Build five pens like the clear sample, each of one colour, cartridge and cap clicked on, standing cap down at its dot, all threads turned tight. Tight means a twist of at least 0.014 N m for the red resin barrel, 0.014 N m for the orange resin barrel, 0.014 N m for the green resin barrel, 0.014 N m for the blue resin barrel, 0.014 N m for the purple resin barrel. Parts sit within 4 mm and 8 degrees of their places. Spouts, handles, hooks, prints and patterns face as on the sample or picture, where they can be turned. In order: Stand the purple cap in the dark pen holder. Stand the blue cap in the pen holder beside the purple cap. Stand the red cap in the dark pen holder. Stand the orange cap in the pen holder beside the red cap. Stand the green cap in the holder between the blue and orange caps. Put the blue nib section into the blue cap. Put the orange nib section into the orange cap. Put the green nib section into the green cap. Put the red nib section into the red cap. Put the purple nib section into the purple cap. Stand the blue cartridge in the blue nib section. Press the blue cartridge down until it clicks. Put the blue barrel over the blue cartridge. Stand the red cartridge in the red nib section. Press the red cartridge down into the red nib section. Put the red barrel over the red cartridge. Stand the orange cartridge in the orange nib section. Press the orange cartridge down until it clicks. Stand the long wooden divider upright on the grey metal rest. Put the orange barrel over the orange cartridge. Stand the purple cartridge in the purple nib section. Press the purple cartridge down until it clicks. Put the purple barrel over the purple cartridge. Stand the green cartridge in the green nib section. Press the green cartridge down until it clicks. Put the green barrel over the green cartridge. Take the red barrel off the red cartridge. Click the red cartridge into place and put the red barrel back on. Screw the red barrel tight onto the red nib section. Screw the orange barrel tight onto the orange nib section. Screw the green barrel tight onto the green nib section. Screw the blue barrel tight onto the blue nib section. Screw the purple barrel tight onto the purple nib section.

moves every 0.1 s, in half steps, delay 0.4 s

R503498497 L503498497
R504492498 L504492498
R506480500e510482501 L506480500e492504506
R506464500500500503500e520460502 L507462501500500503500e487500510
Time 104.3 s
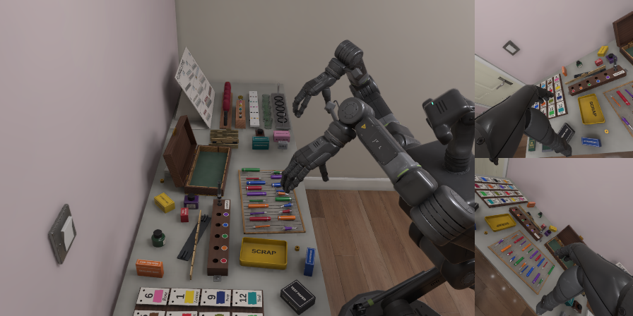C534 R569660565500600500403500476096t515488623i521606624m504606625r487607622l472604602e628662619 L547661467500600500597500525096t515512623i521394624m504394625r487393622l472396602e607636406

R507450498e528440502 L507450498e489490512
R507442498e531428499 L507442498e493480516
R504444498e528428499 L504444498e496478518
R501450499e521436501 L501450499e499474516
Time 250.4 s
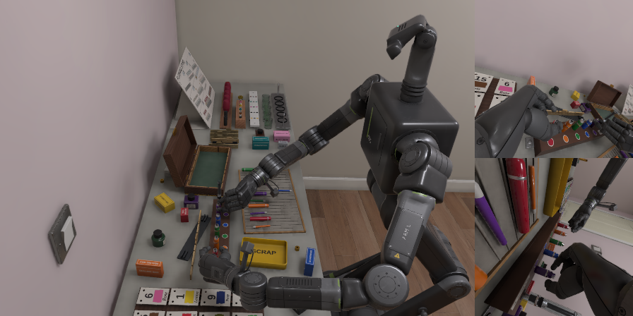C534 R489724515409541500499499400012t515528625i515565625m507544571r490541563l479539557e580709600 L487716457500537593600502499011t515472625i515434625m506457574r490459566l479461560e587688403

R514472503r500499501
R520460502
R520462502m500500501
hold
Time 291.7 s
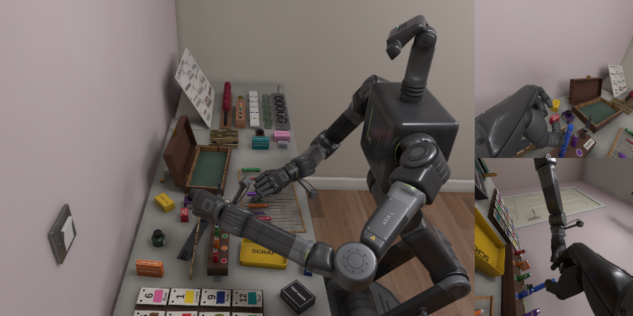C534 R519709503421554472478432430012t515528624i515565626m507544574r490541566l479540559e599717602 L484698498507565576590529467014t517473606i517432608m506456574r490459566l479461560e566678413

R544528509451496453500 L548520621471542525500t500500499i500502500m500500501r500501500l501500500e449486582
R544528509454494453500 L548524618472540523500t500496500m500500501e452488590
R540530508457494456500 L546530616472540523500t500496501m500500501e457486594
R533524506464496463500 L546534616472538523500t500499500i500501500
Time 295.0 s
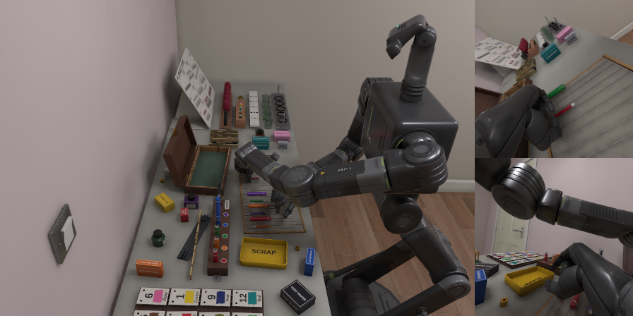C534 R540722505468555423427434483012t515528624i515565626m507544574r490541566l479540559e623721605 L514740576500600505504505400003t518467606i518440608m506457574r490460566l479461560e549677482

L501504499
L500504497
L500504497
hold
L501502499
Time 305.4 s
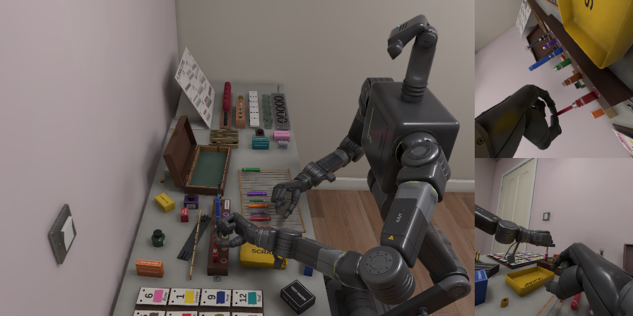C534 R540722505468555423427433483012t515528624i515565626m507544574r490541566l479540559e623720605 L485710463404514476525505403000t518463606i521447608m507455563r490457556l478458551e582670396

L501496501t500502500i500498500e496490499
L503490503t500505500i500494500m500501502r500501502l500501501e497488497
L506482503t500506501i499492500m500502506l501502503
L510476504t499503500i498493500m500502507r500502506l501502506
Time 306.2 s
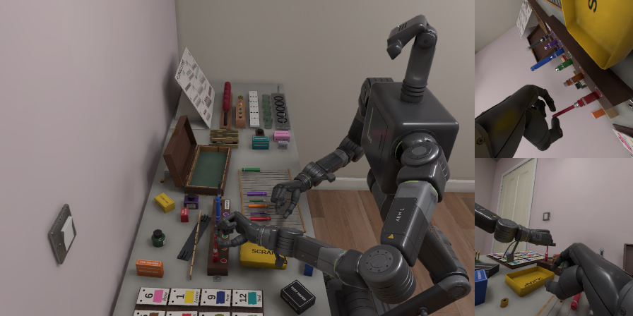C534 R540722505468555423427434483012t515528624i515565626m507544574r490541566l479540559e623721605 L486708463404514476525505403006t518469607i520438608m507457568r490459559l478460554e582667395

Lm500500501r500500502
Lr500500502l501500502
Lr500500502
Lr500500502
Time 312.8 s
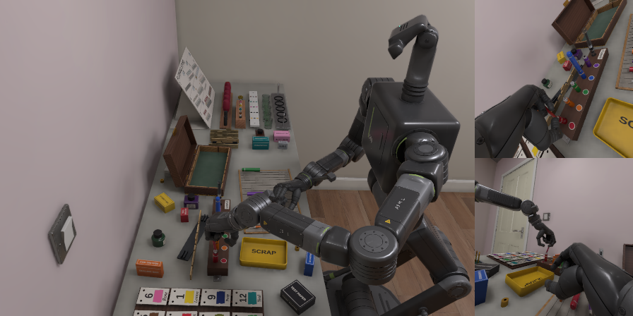C534 R541722505468555423427433483012t515528624i515565626m507544574r490541566l479540559e623721605 L492715464494600501581505441006t517468606i518437608m506456575r490460566l478461560e573659399

L511560486
Lm499501502
hold
hold
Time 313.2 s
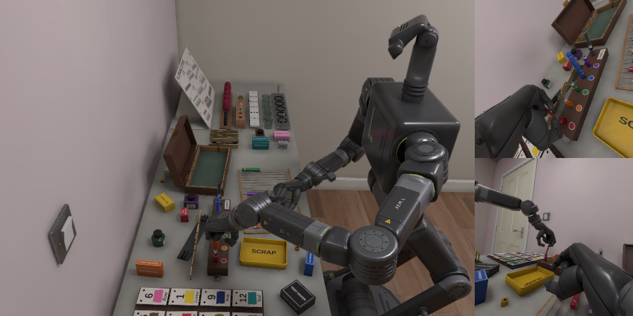C534 R541722505468555423427433483012t515528624i515565626m507544574r490541566l479540559e623721605 L492715464494600501581505441006t517468606i518437608m507457573r490460566l478461560e573659399

hold
L514538483m500502503
L515514484
L514478486
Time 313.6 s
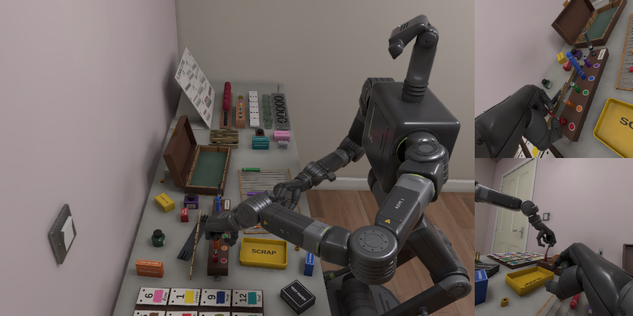C534 R541722505468555423427433483012t515528624i515565626m507544574r490541566l479540559e623721605 L491715464494600501581506441006t517468606i518437608m506457573r490460566l478461560e572659399

L510448493
L504446501m500500501
L503468506m500499500
hold
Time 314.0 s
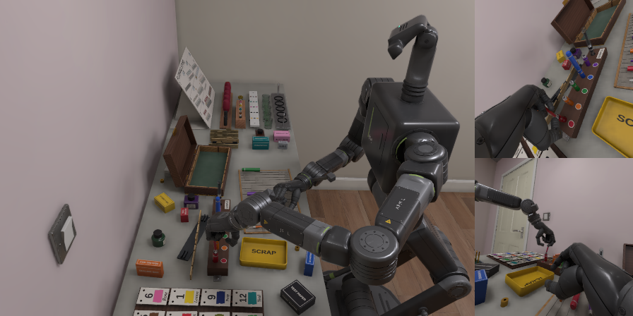C534 R540722505468555423427434483012t515528624i515565626m507544574r490541566l479540559e623721605 L494713462498600500581501442005t517468606i518437608m506458575r490460566l478461560e573658399

L500498503
Lm500499499e501494499
hold
hold
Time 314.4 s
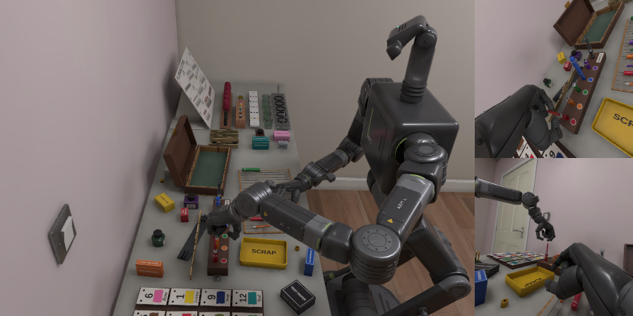C534 R540722505468555423427434483012t515528624i515565626m507544574r490541566l479540559e623721605 L494707462500600500581499442005t517468606i518437608m506458576r490460566l478461560e573655398

hold
Lm500499500
hold
hold
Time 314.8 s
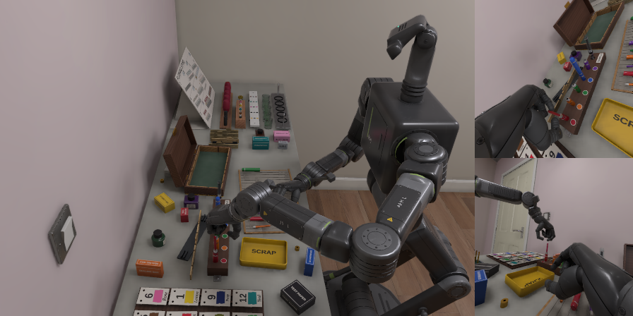C534 R540722505468555423427434483012t515528624i515565626m507544574r490541566l479540559e623721605 L494707462501600500581499442006t517468606i518437608m506457575r490460566l478461560e573655398

hold
hold
hold
hold
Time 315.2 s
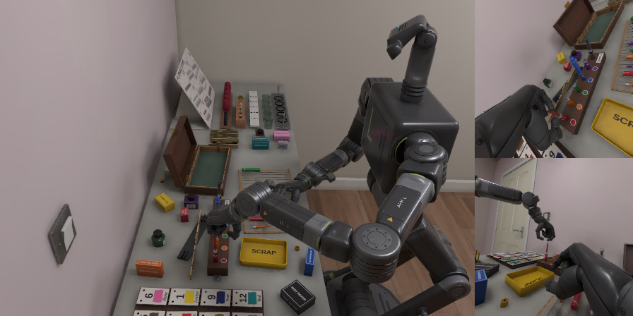C534 R540722505468555423427434483012t515528624i515565626m507544574r490541566l479540559e623721605 L494707462501600500581499442006t517468606i518437608m506456574r490460566l478461560e573655398

hold
hold
hold
L500478503
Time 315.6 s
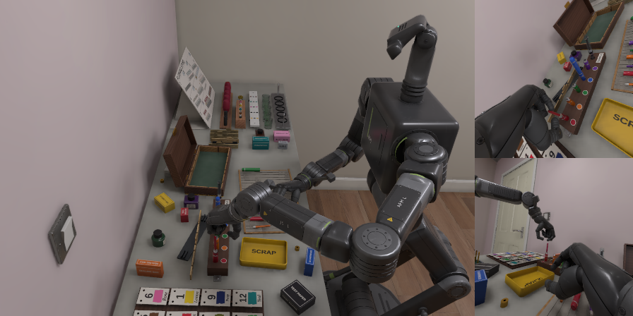C534 R540722505468555423427434483012t515528624i515565626m507544574r490541566l479540559e623721605 L494707462501600500581499442006t517468606i518437608m506456575r490460566l478461560e573655398

L500462503
L499466501
L501486501
hold
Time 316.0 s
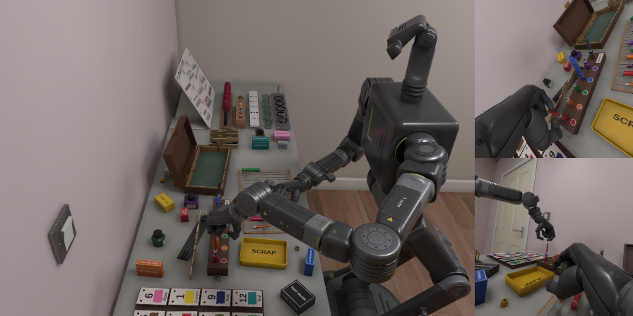C534 R540722505468555423427434483012t515528624i515565626m507544574r490541566l479540559e623721605 L494706462501600500581499442006t517468606i518437608m506456575r490460566l478461560e573654398

hold
hold
Lt500501501i499499502
Lt501508510i498491511
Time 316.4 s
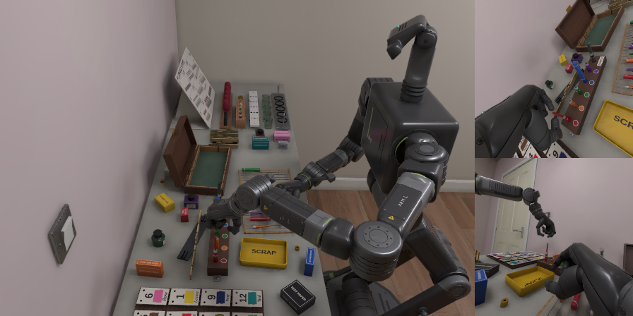C534 R540722505468555423427434483012t515528624i515565626m507544574r490541566l479540559e623721605 L494702462501600500581499442006t517468606i518437608m506456575r490460566l478461560e573653398

Lt501523517i497475517
Lt500536516i497465513
Lt500534508i500471505
Lt498522501i501481499
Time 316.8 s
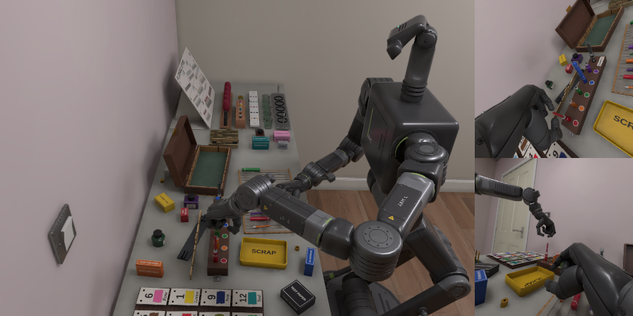C534 R540722505468555423427434483012t515528624i515565626m507544574r490541566l479540559e623721605 L494702462501600500581499442009t517470609i517435612m506456575r490460566l478461560e573653398

Lt497511498
hold
hold
hold
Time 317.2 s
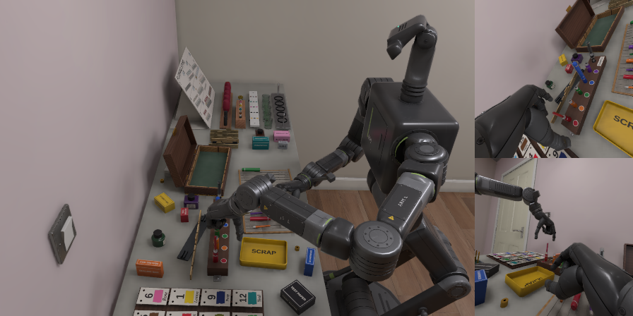C534 R540722505468555423427434483012t515528624i515565626m507544574r490541566l479540559e623721605 L494702462501600500581499442066t518508624i515398625m506456575r490460566l478461560e573653398

R500482503 Lt500490502i500505502
R497462506501500499500 Lt500484502i500511502
R482432507503502494500 Lt500484501i500511501
R465414505504504487500 Lt500489500i500512500
R442404500505506480500 Lt500491500i500511500
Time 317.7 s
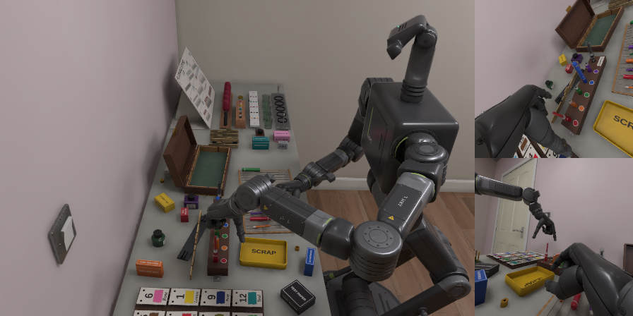C534 R540722505468555423427434483012t515528624i515565626m507544574r490541566l479540559e623720605 L494702462501600500581499442072t515512623i515394624m506456575r490460566l478461560e573653398

R426410496508508474500 Lt500488500i500512500
R411418492508508472500 L503494506500504500500t500487500i500512500
R405428489509506470500 L506490514500506503500t500489500i500511500
R398436488508504469500 L513490527499512504500t500491500i500512500
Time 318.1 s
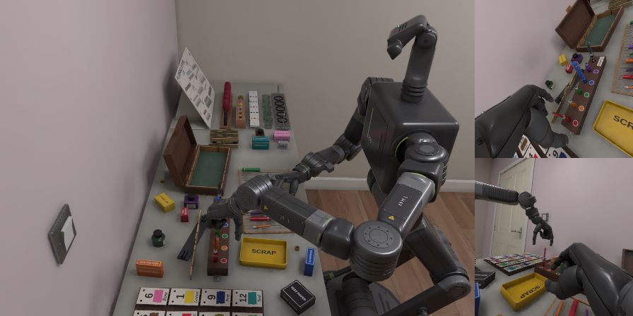C534 R536709505470559425423438483012t515528624i515565626m507544574r490541566l479540559e610719606 L494702462501600500581499442047t515495625i515409625m506456575r490460566l478461560e573653398

R394444487505504466500 L519498538496516507500t500492500i500512500
R391454487502502466500 L527506550495524509500t500491500i500512500
R389460485501498467500e397418463 L532514559496528510500t500499500i500502500
R385468484498496468500e403404477 L537518566495530511500t500494499i500506499m500500499r500500499l501500499
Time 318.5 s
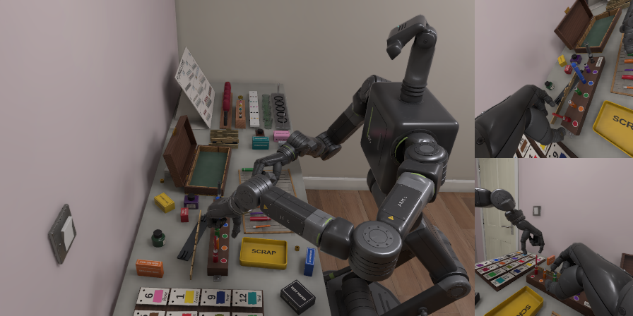C534 R518694503479568430412455483012t515528624i515565626m507544574r490541566l479540559e583712598 L495701464500600500580500440026t515481625i515423625m506456575r490460566l478461560e573653398

R384478485497494469500e415404471 L537522569495530511500t500498500i500503500r500499500l501500500
R389492485494494472500e434420456 L535524567495532511500t500495500i500504500
R396504487490492476500 L535526564493532510500t500498500i500501500r500500501
R412524488490492482500 L534526563495530511500t501491498i501508498m500500499r500500499l500499499e481510520
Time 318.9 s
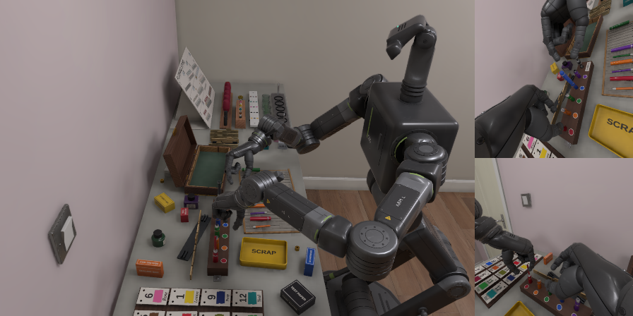C534 R497686500496572431404477482012t515528624i515565626m507544574r490541566l479540559e562696590 L499703473493600497569502427014t515474625i516434626m506456575r490460566l478461560e571655400

R428540492491492486500 L535526564495530511500t500498500i500501500m500500501r500501500l500499500
R455546495494496492500 L535528562495530511500m500500501
R479542499 L535530562495530509500t499503501r500500501l500500501
R494526503 L534530560496528510500
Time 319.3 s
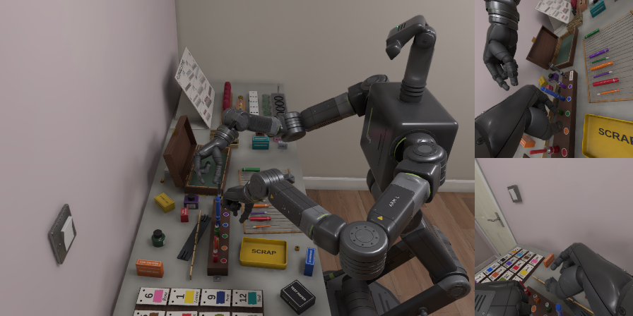C534 R476684496514568428403495477012t515528624i515565626m507544574r490541566l479540559e551681580 L505708486485599495552503414008t515470625i516438625m506456574r490460566l479461560e567658404

R500510503 L534532563496528510500
L532534562495528511500
R501500501500500500500 L531536557493528510500
L528536552495526509500
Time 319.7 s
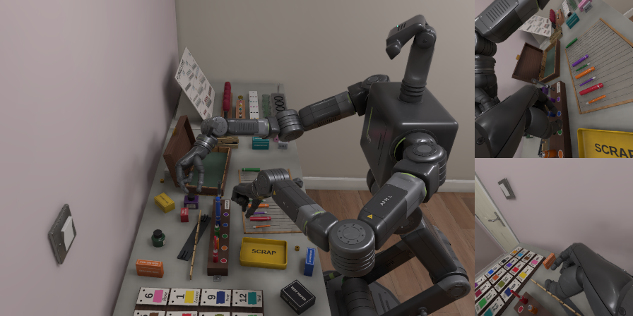C534 R468692495520564426403500474012t515528624i515565626m507544574r490541566l479540559e550679574 L511714498477597495533503406005t515468625i516439625m506456574r490460566l479460560e563661409

R503498503 L525536543496522507500
L518532531499516507500
L513526521499510504500
L507514510
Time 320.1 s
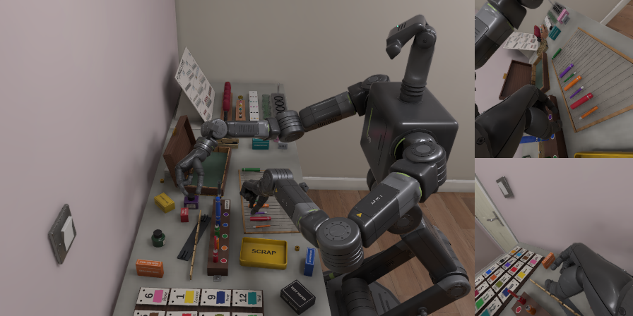C534 R468693495519564426403500475012t515528624i515565626m507544574r490541566l479540559e550679574 L517721509470595497514501401006t515469625i516439625m506456574r490460566l479461560e559666415

L503504506
hold
L501498501
hold
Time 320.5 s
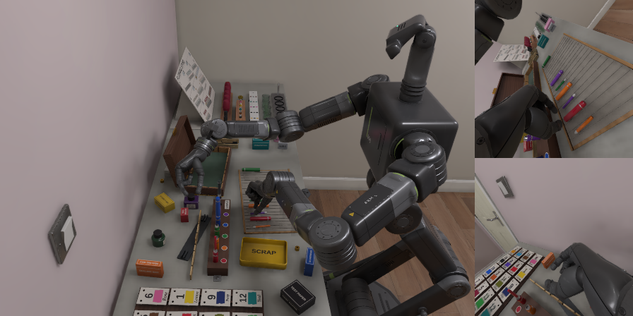C534 R468693495519564426403500475012t515528624i515565626m507544574r490541566l479540559e550679574 L520727515466594499504500400006t515469625i516439625m506456574r490460566l479461560e558669419

hold
hold
R503496503 L503496500
hold
R503496503
R503496503
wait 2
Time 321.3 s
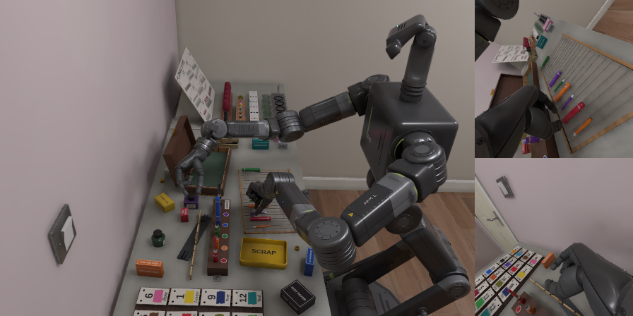C534 R468693495519564426403500475012t515528624i515565626m507544574r490541566l479540559e550679574 L520727515466594499504500400006t515469625i516439625m506456574r490460566l479461560e558669419

L514514503e500504500
L524532504
L524542504
L511536503
L504528501
L501520501
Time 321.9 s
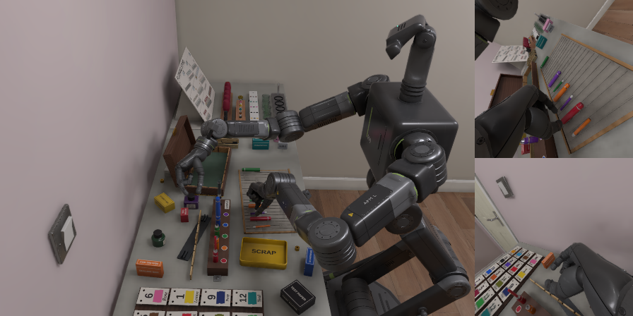C534 R468693495519564426403500475012t515528624i515565626m507544574r490541566l479540559e550680574 L522731515466594499504500400006t515469625i516439625m506456574r490460566l479461560e558670419

hold
hold
hold
Lt500493500i500505500
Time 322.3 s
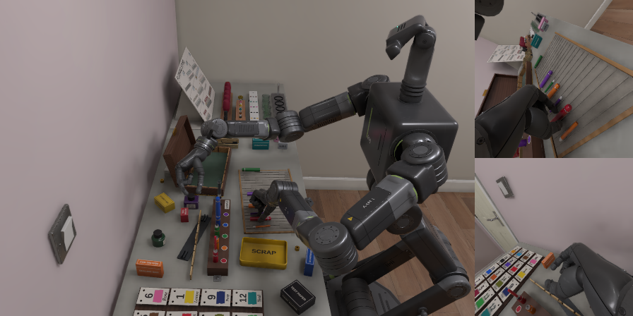C534 R468693495519564426403500475012t515528624i515565626m507544574r490541566l479540559e550679574 L523737516466594499504500400006t515469625i516439625m506456574r490460566l479461560e559674419

hold
Li500505500
Lt501495498i501505498m500500499r500500499l500500499
Lt501489496i502511496m500500497r500500497l500500498
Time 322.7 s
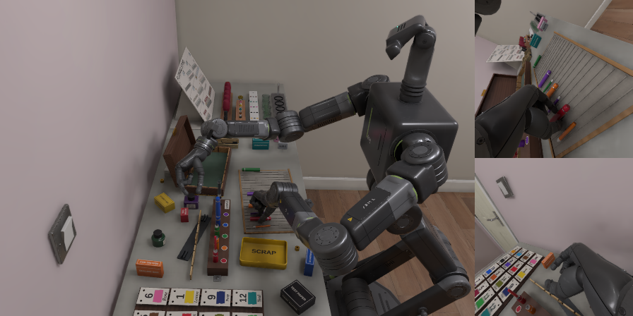C534 R468693495519564426403500475012t515528624i515565626m507544574r490541566l479540559e550679574 L523737516466594499504500400005t515468625i516439626m506456574r490460566l479461560e559674419

Lt502482493i503517493l501500497
Li503517493m500500497r500500497
Lt502482493i503518493m500500497r500500497l501500497
Lt502482494m500500497r500500497
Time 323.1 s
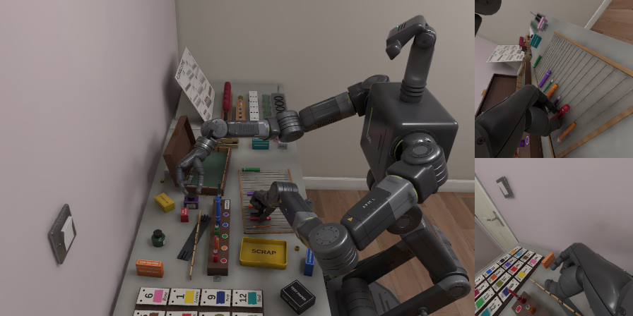C534 R468693495519564426403500475012t515528624i515565626m507544574r490541566l479540559e550679574 L523737516466594499504500400002t515466625i516441626m506456574r490460565l479461559e559674419

Lt502485495i503515495m500500497r500500497l500500498
Lt501490497i501510497m500500497r500500497l500500498
R503496503 L503496500t501491498i501508498m500500497l500500498
R509482508506500503500 L498478496503498497500m500500497r500499498l500499498
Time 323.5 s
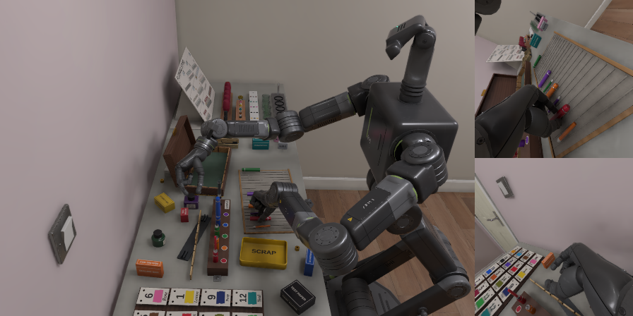C534 R468693495519564426403500475012t515528624i515565626m507544574r490541566l479540559e550679574 L523737516466594499504500400001t515465624i516441625m506456570r490460562l479460556e559674419

R517468514516500504500 L493456487507494493500m500500497l500499498
R537454516533500509500 L480432472514486483500r499499499
R558452512550500512500 L471422455521480473500
R577456507563500516500 L461422440526474467500t501490497i502510497m500499499r499499499l500499499
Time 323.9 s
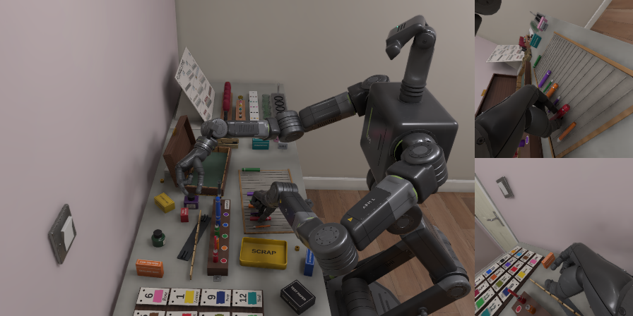C534 R468692496519565427403500475012t515528624i515565626m507544574r490541566l479540559e550679575 L523736515467594499504500400002t515465625i516441626m506456566r491460559l479460553e559674419

R584464503567500517500 L456430433530472463500m500499499
R586472497570500517500 L450438427533468457500i501511496r500499499
R583478497568500516500 L449444423536466454500i501511496m500500499r500499499
R568484496557500513500 L450450422537466453500
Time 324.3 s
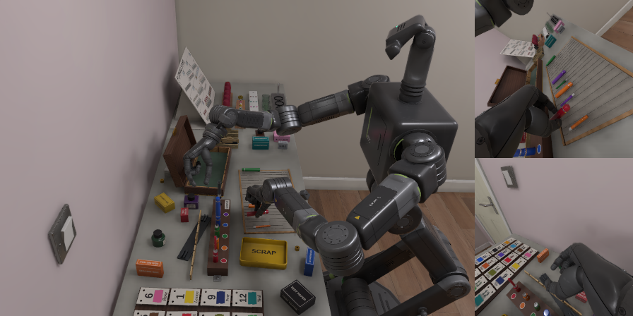C534 R477684499513585449403500475012t515528624i515565626m507544574r490541566l479540559e548674581 L518723508481598508517511402002t515465625i516440626m506456564r490459558l479459552e562665411

R551490499541498509500 L450454422537466453500t502489497r500499499
R527494501523498505500 L449458423537466453500
R513496501 L449460423537464453500
L450464425537464453500e508504494
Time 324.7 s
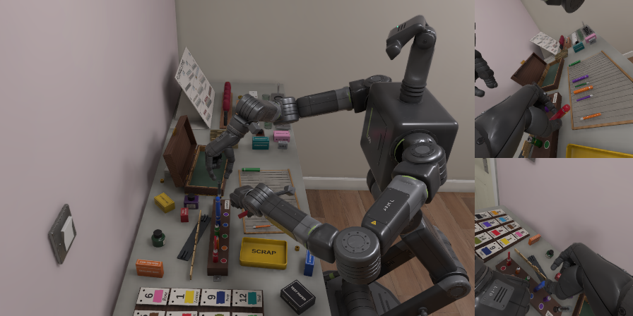C534 R492681500502599490403499475012t515528624i515565626m507544574r490541566l479540559e544665578 L509712493506595530544524413003t515466625i516441625m507455563r490458557l478458551e570664403

R503498503 L453468425537464453500
L455472426537464453500
L455476429539464451500
L458482437537466453500e499530513
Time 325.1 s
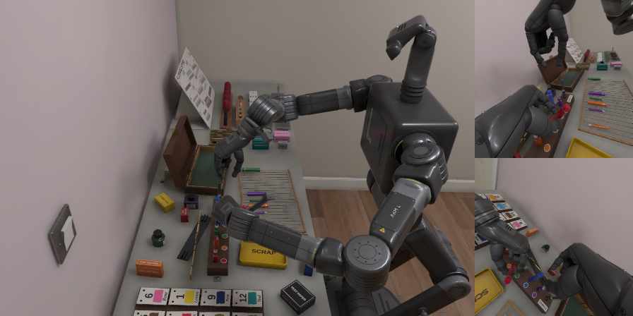C534 R495680500500600500403500475012t515528624i515565626m507544574r490541566l479540559e544662576 L500703479524579556571525434003t515466625i516441625m507455563r490457556l478458551e573666401

L462486447534468455500e500540517
L477498467526474464500e503540514
L487504488518482476500e504526510
L497504500510490487500
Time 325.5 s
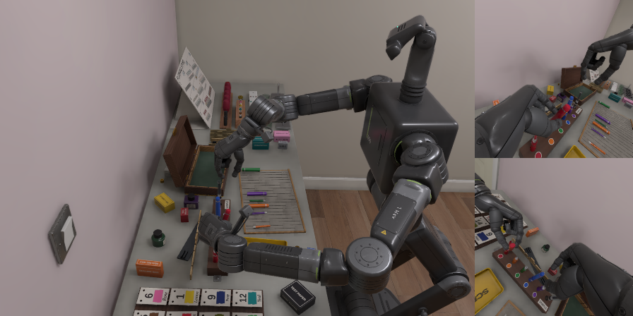C534 R496680500500600500403500475012t515528624i515565626m507544574r490541566l479540559e544662576 L490698465529552580590513459003t515466625i516441625m507455563r490457556l478458551e573669402

L500500503
Lt500488496
hold
hold
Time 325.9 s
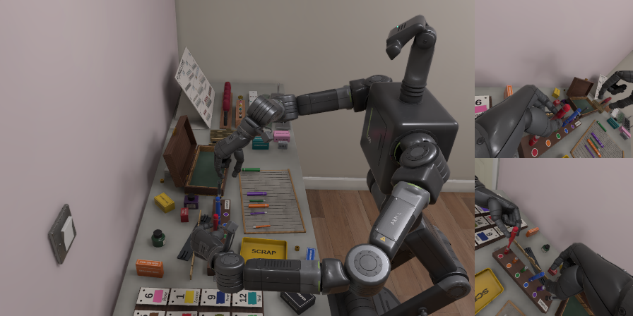C534 R496680500500600500403500475012t515528624i515565626m507544574r490541566l479540559e544662576 L486698461526534590596500473003t515466625i516441625m507455563r490457556l478458551e574674404

hold
hold
L502496504
hold
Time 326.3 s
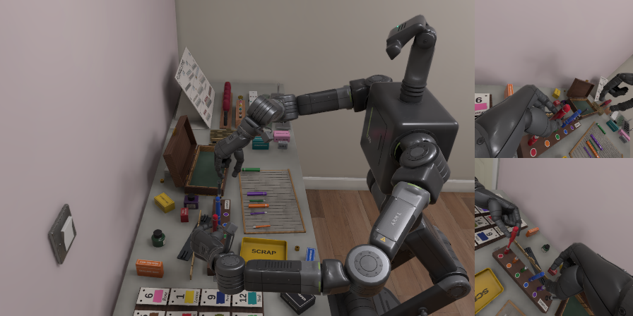C534 R496680500500600500403500475012t515528624i515565626m507544574r490541566l479540559e544662576 L486698461525534591596500473002t514465625i516441626m507455563r490457556l478458551e574674404

hold
hold
L503504500499500499500
L501510499497500494500
L501516499
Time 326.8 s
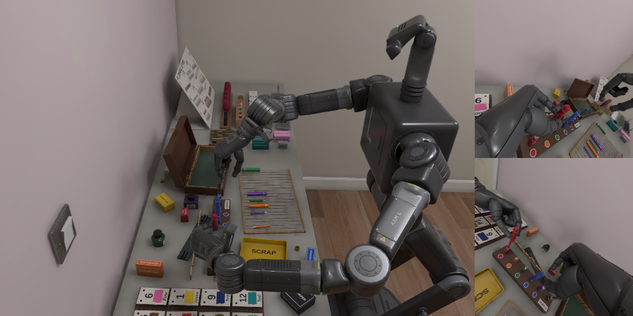C534 R496680500500600500403500475012t515528624i515565626m507544574r490541566l479540559e544662576 L486698461526534591596500473002t514465625i516441626m507455563r490457556l478458551e574674404

L501516501
L504524501
L504530501t502489497
L503536503
L502536504e495526520
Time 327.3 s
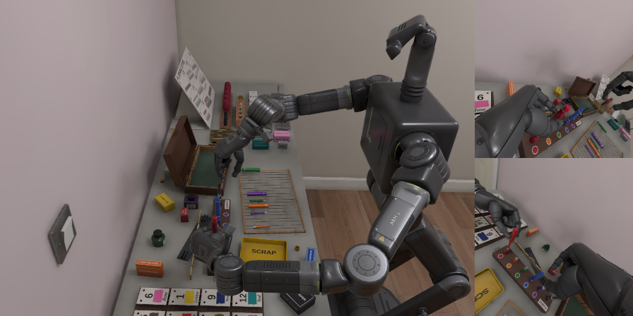C534 R496680500500600500403500475012t515528624i515565626m507544574r490541566l479540559e544662576 L486701460526534590596497473002t514465625i516441626m507455563r490457556l478458551e574675405

L501534501e495526520
L501530501
L501522501
L503514503
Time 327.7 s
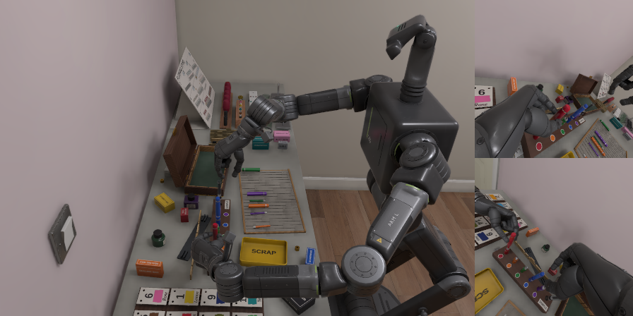C534 R496680500500600500403500475012t515528624i515565626m507544574r490541566l479540559e544662576 L486708461527534590596497473003t515466625i516441625m507455563r490457556l478458551e573679407

L503506503
hold
hold
hold
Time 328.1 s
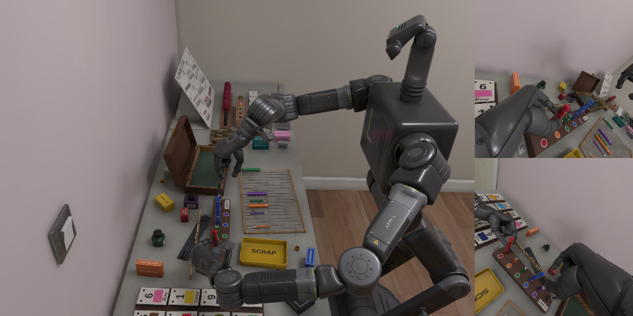C534 R496680500500600500403500475012t515528624i515565626m507544574r490541566l479540559e544662576 L486713460526534590596497473003t515466625i516441625m507455563r490457556l478458551e573682409

hold
hold
hold
hold
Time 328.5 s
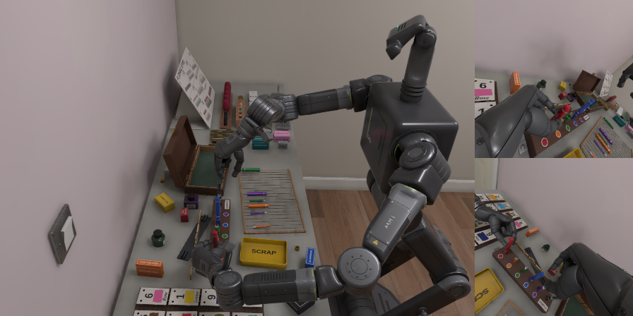C534 R496680500500600500403500475012t515528624i515565626m507544574r490541566l479540559e544662576 L486714461526534590596497473003t515466625i516441625m507455563r490457556l478458551e573682410

hold
hold
hold
hold
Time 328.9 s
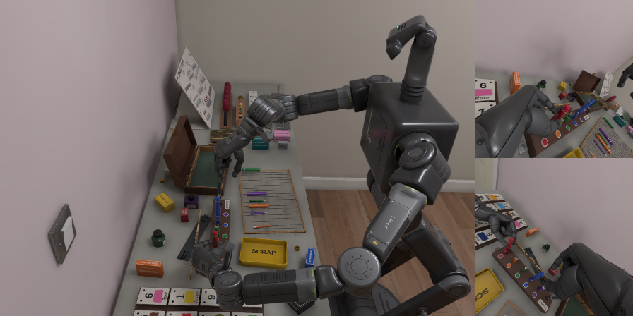C534 R496680500500600500403500475012t515528624i515565626m507544574r490541566l479540559e544662576 L486714461526534590596497473003t515466625i516441625m507455563r490457556l478458551e573682410

hold
Lt502490497i502509497
Lt501495499i501504499
Lt500501500i500499500
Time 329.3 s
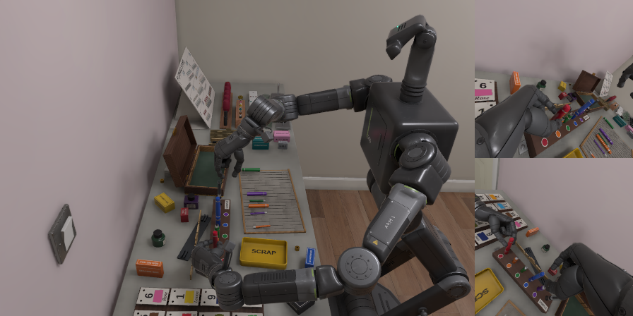C534 R496680500500600500403500475012t515528624i515565626m507544574r490541566l479540559e544662576 L486714461526534590596497473003t515466625i516441625m507455563r490457556l478458551e573682410

hold
Lt500502500i499498500
Lt500502500i499498500
Lt500504500i499496500
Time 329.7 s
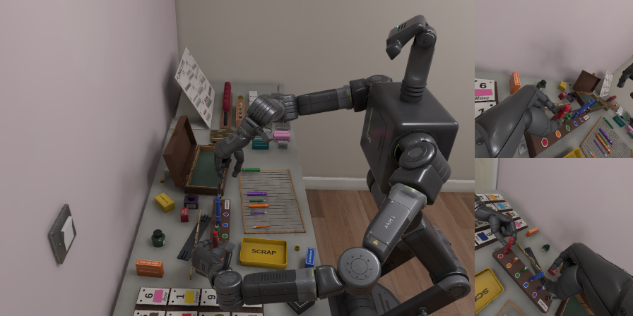C534 R496680500500600500403500475012t515528624i515565626m507544574r490541566l479540559e544662576 L486714461526534590596497473004t515466625i516440626m507455563r490457556l478458551e573682410

Lt500505500i500496500m500502503r500500503l500501502
Lt500503500m500501503r500501504l501502506
Lm500501508r500502507l500501504
Lm500500505r500501504
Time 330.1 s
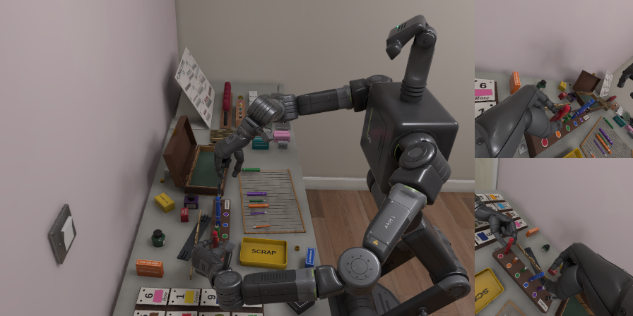C534 R496680500500600500403500475012t515528624i515565626m507544574r490541566l479540559e544662576 L486714461526534590596497473008t515469625i515438626m507455563r490457556l478458551e573682410

Lr500499503l500500502
Lm500500502r500500502
L503494500m500500502r500500502
L501490499l500500502
